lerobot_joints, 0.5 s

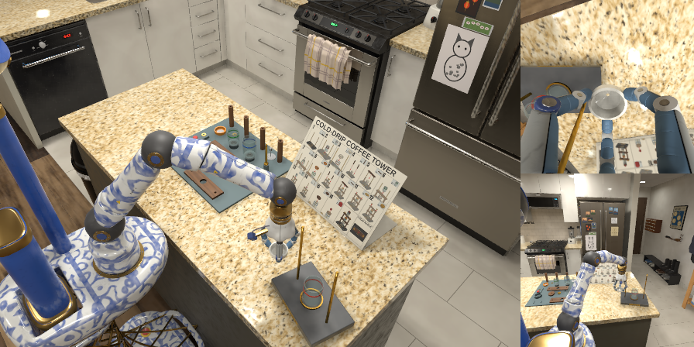R joints 36 32 -13 85 9 65 -97, 427 -355 147, 1 2 -100, 69 73 2, 51, tips 0 -33 147, 30 17 146, -29 17 146. Torso joints 591. Base. Camera -107 -896 1163, 48 56 -68, 76 -65 0
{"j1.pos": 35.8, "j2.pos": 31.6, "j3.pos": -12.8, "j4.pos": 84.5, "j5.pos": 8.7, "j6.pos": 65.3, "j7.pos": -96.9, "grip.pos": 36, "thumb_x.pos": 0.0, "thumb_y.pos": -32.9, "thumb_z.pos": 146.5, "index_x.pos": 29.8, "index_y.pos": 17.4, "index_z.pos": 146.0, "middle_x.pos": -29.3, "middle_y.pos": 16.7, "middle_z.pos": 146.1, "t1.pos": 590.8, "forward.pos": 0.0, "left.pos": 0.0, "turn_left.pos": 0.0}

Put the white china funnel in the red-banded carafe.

{"j1.pos": 44.0, "j2.pos": 44.3, "j3.pos": -12.3, "j4.pos": 62.3, "j5.pos": 10.1, "j6.pos": 74.6, "j7.pos": -102.1, "grip.pos": 26, "thumb_x.pos": 0.0, "thumb_y.pos": -24.4, "thumb_z.pos": 144.0, "index_x.pos": 19.8, "index_y.pos": 11.5, "index_z.pos": 142.6, "middle_x.pos": -19.3, "middle_y.pos": 11.2, "middle_z.pos": 142.9, "t1.pos": 590.7, "forward.pos": 0.0, "left.pos": 0.4, "turn_left.pos": 0.1}
